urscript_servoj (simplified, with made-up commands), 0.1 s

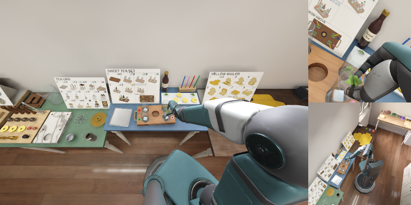R joints -55 17 137 -13 17, 300 387 151, -11 16 -98, 75 66 3, 12, tips 15 26 124, 15 63 125, 6 44 72. Torso joints 674. Base. Head 44 57. Camera -10 222 792, 38 38 -84, 70 -71 0
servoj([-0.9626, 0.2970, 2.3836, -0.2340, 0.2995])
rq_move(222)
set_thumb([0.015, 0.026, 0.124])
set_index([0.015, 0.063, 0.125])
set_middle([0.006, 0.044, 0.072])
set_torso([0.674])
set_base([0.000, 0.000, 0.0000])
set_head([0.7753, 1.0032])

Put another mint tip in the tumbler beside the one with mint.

servoj([-0.9627, 0.2996, 2.3812, -0.2332, 0.2998])
rq_move(255)
set_thumb([0.015, 0.029, 0.123])
set_index([0.015, 0.060, 0.125])
set_middle([0.006, 0.043, 0.072])
set_base([0.000, 0.000, -0.0001])
